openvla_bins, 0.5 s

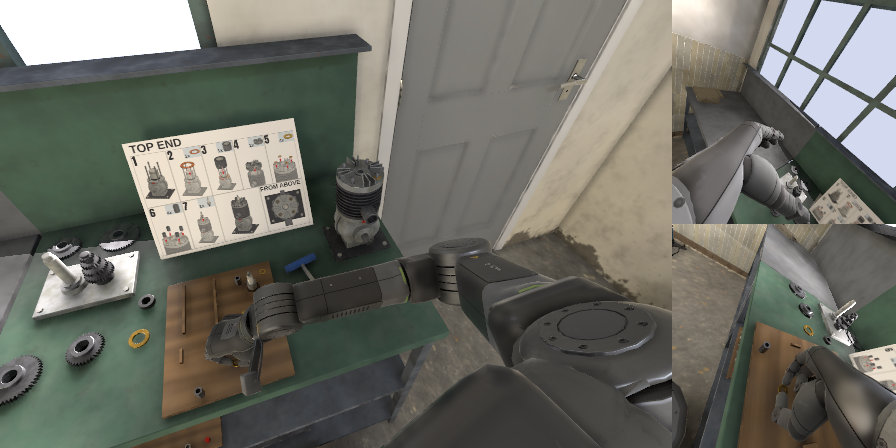R -196 275 632, 0 70 71, -100 -7 7, 4, tips 18 32 107, 19 59 108, 7 44 67, -9 40 59, -21 39 54. L -453 53 6, 7 -33 94, 100 9 -4, 96, tips 15 12 123, 21 -106 124, 4 -106 125, -13 -107 122, -28 -104 102. Base. Head -34 45. Camera 1474, 0 -70 -71

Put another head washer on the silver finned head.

129 123 125 128 129 129 0 128 128 128 128 128 128 128 129 126 128 130 126 127 130 127 128 128 128 128 128 128 255 128 128 128 128 128 128 128 128 128 128 128 128 128 128 128 128 128 128 128 128
